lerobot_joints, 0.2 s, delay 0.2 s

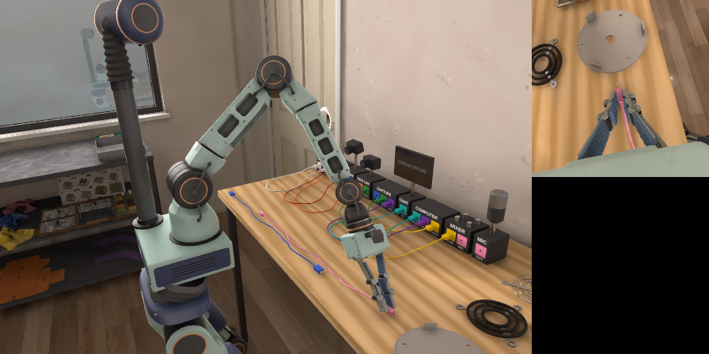R joints 2 41 -39 120 0 8 56, 387 -370 38, 4 -50 -87, -100 -8 0, 12. Torso joints 387. Base. Camera -169 -969 685, 37 85 -36, 91 -42 -6
{"j1.pos": 1.5, "j2.pos": 41.3, "j3.pos": -38.8, "j4.pos": 119.7, "j5.pos": 0.2, "j6.pos": 8.1, "j7.pos": 56.3, "grip.pos": 8, "t1.pos": 386.5, "forward.pos": 0.0, "left.pos": 0.0, "turn_left.pos": 0.0}

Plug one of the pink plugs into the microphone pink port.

{"j1.pos": 6.1, "j2.pos": 33.5, "j3.pos": -32.8, "j4.pos": 118.0, "j5.pos": -6.3, "j6.pos": 9.0, "j7.pos": 45.6, "grip.pos": 0, "t1.pos": 386.6, "forward.pos": 0.0, "left.pos": 0.1, "turn_left.pos": 0.0}
